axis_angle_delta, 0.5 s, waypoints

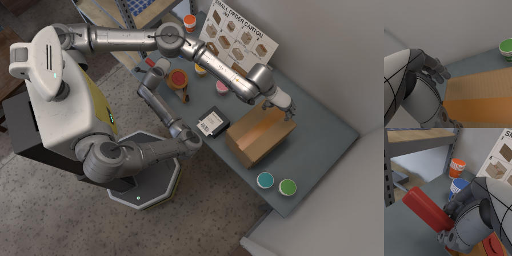R 394 255 123, -14 31 -94, 82 57 7, 17, tips 16 32 133, 25 65 135, 7 64 135, -10 63 130. L 742 -261 288, 0 -2 -100, -66 75 -2, 81, tips 11 -3 134, 25 -99 135, 7 -100 135, -12 -100 131. Base. Camera 319 -529 1374, 7 32 -95, 91 -42 -7

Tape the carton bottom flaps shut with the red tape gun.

right position: -0.8 2.8 -6.3; rotation: -0.85 -0.51 -0.09 18.1; gripper: 0.2; thumb: -0.8 3.2 -1.2; index: -0.3 -2.1 -0.9; middle: -0.1 -0.5 -0.2; ring: -0.1 -0.3 -0.1
left position: 0.0 0.0 0.0; gripper: 8.0; thumb: 0.0 -0.1 0.0; index: 0.0 0.0 0.0; middle: 0.0 0.1 0.0; ring: 0.0 0.0 0.0
base: 0.0 0.0 0.0
